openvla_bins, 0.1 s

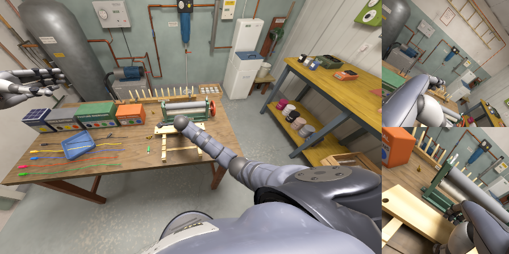R -74 7 795, -2 56 83, -12 -83 55, 58, tips 15 10 125, 21 81 126, 4 85 125, -13 80 122, -27 78 109. L -368 -120 337, 89 -19 42, 43 67 -61, 96, tips 15 12 123, 21 -106 124, 4 -106 125, -13 -107 122, -28 -104 102. Base. Camera 665, 0 -64 -77

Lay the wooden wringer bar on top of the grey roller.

128 128 128 128 128 128 140 128 133 128 128 129 128 128 126 128 127 126 128 128 132 128 128 128 128 128 128 128 255 128 128 128 128 128 128 128 128 128 128 128 128 128 128 128 128 128 128
